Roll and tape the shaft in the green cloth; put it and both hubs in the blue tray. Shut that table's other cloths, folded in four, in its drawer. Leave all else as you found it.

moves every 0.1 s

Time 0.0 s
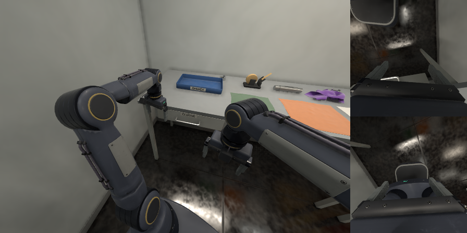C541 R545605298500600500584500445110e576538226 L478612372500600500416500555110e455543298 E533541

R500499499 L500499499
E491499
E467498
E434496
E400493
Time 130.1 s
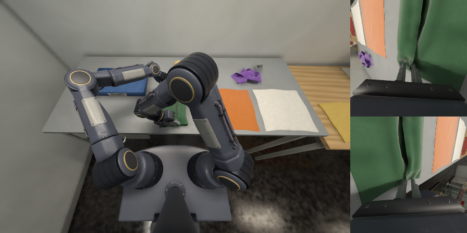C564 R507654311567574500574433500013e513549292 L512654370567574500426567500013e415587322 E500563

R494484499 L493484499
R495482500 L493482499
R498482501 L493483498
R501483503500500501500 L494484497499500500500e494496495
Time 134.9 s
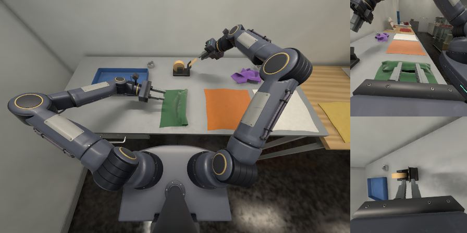C564 R543623411444574537580560500013e582561313 L491632343597524492492500400042e385586294 E500563

L529507495500500500536
L531507495
L532508495
L532508495
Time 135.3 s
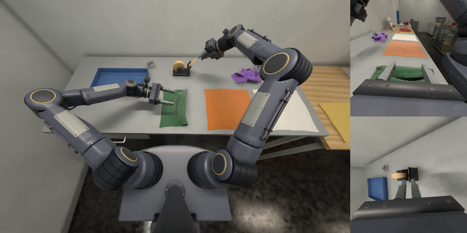C564 R543623411444574537580560500013e582561313 L504635342597524492491500400070e389590301 E500563

L531508495
L532508495e514513520
L532507495e515515520
R500499499 L532507495
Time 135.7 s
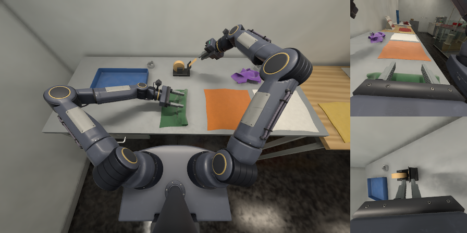C564 R543623411444574537580560500013e582561313 L517639340597524492491500400070e395595310 E500563

L532507495
L531508496
L525508496
L519509497
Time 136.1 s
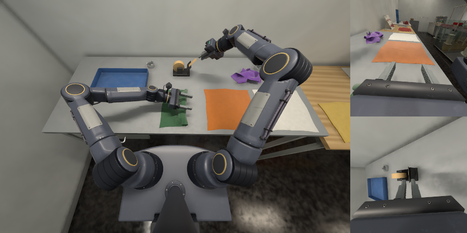C564 R543623411444574537580560500013e582561313 L529642339597524492491500400070e403600317 E500563

L511511498
L504511499
L499511499
L498511499
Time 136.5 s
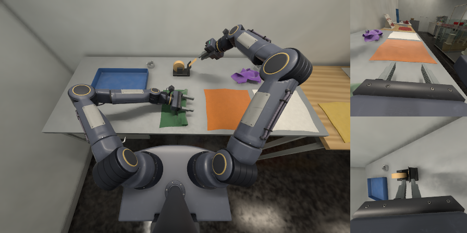C564 R543623411444574537580560500013e582561313 L531647339597524492492500400070e405604319 E500563

L498509499
L498506499
L498503499
L498503499
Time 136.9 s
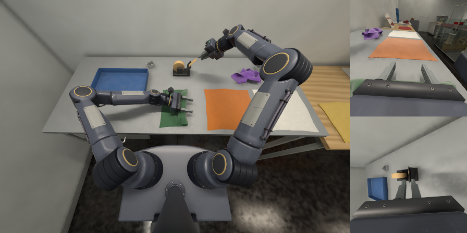C564 R543623411444574537580560500013e582561313 L530650339597524492492500400070e405606319 E500563

L499503499
L499503499
hold
hold
L497501500
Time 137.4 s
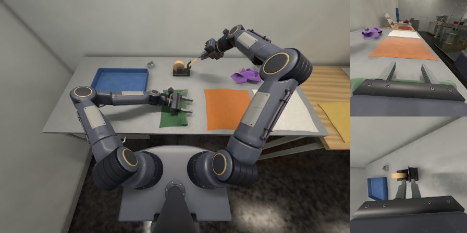C564 R543623411444574537580560500013e582561313 L530651339597524492491500400070e404607319 E500563

L493501500
L490500500
L489500501
L489500501500500500500
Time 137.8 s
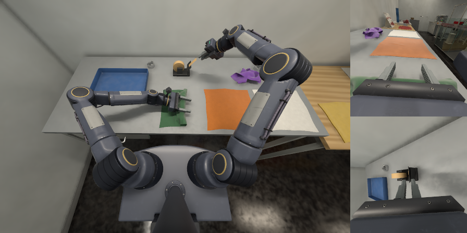C564 R543623411444574537580560500013e582561313 L527650339597524492491500400070e402606318 E500563

L489500500
L489500500
L489500500
L489500500
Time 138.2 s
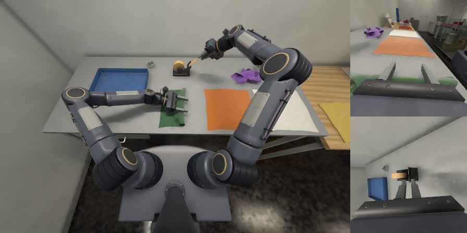C564 R543623411444574537580560500013e582561313 L522650339597525492492500400070e400604315 E500563

L490500500
L489500500
L488500500
L489500500
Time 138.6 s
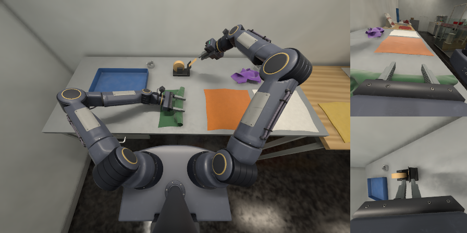C564 R543623411444574537580560500013e582561313 L518649340597524492492500400070e397603313 E500563

L490499500
L489499500e492501493
L489499500
L489499500
